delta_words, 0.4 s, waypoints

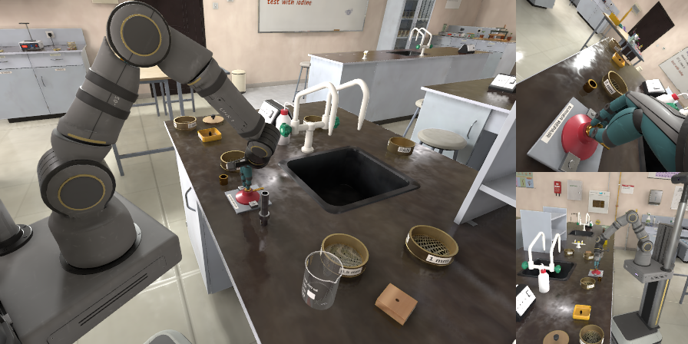R -23 448 667, 0 100 0, -28 0 96, 3, tips 14 30 104, 20 44 105, 5 48 104. Camera 503, 1 52 85, 100 -2 0

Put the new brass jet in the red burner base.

R down 1 tipaway 0 open 7t500497500i500504500m500504501
